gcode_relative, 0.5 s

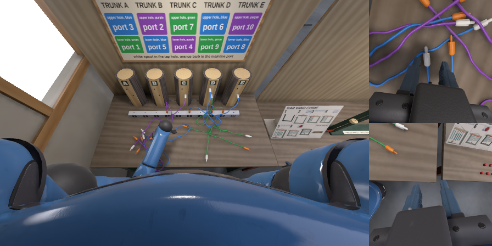R 208 -549 1093, 50 -22 -84, 20 -91 36, 36. L 388 194 929, -4 40 -91, 99 10 1, 36. Base. Head 0 62. Camera 95 0 1738, 47 0 -88, 0 -100 0

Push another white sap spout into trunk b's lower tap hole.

T2 G91 G1 X-0.3 Y2.1 Z-12.0 A0.5 B0.5 C0.6 S31.6
